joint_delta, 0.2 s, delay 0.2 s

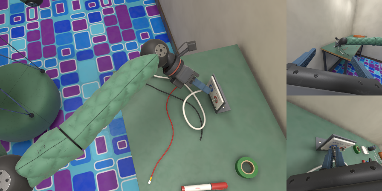R joints 68 61 -71 95 -162 74 24, 939 -582 61, 67 -57 -48, -4 -67 74, 11. L joints 29 9 -19 136 -133 69 -15, 646 -32 252, 55 -83 -7, -82 -52 -22, 110. Torso joints 528. Base. Camera 651 -825 731, 12 39 -91, 95 -30 0

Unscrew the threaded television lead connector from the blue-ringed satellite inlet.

R496503514499534486511510 L500500500499501499499500 B500500500
